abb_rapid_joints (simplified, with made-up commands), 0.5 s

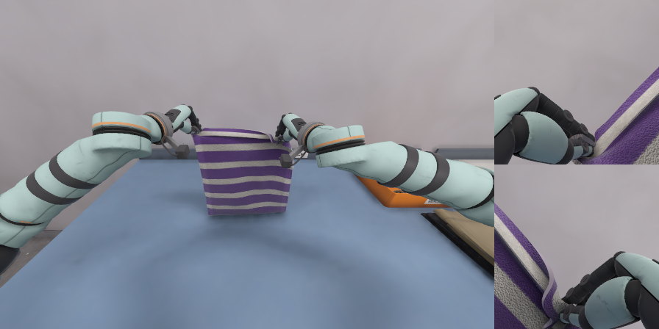R joints 91 62 -55 113 45 -71 91, 637 -93 1135, 69 19 -70, 68 19 71, 0, tips 12 33 105, 18 43 106, 2 42 106. L joints 76 57 -31 113 51 -76 73, 635 138 1156, 69 -19 -70, -68 17 -71, 0, tips 13 -36 105, 19 -41 105, 3 -40 106. Torso joints 178. Base. Head 0 20. Camera 202 0 1316, 84 0 -54, 0 -100 0
T_ROB_R: MoveAbsJ [91.1,61.6,-55.4,112.7,44.9,-70.5,90.8], v10, fine, tool0;
T_ROB_R: g_MoveTo 0.0;
T_ROB_R: Set_thumb [12.3,33.4,104.7];
T_ROB_R: Set_index [18.4,43.0,105.8];
T_ROB_R: Set_middle [2.2,42.5,105.5];
T_ROB_L: MoveAbsJ [76.0,57.2,-30.6,112.8,51.3,-75.6,72.9], v10, fine, tool0;
T_ROB_L: g_MoveTo 0.0;
T_ROB_L: Set_thumb [12.5,-35.9,104.5];
T_ROB_L: Set_index [18.9,-41.4,105.3];
T_ROB_L: Set_middle [3.4,-40.5,106.0];
Set_torso [178.4];
Set_base [0.0,0.0,0.0];
Set_head [0.0,20.1];

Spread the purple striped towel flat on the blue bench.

T_ROB_R: MoveAbsJ [85.8,63.9,-55.3,123.7,44.5,-78.1,97.5], v150, fine, tool0;
T_ROB_R: Set_thumb [18.6,71.8,79.8];
T_ROB_R: Set_index [14.3,15.0,88.5];
T_ROB_R: Set_middle [5.0,28.7,96.9];
T_ROB_L: MoveAbsJ [69.2,59.8,-29.8,124.3,51.3,-82.2,80.4], v150, fine, tool0;
T_ROB_L: Set_thumb [18.9,-73.3,79.5];
T_ROB_L: Set_index [13.3,-14.7,88.3];
T_ROB_L: Set_middle [4.4,-26.6,97.1];
Set_base [0.0,-0.2,0.0];
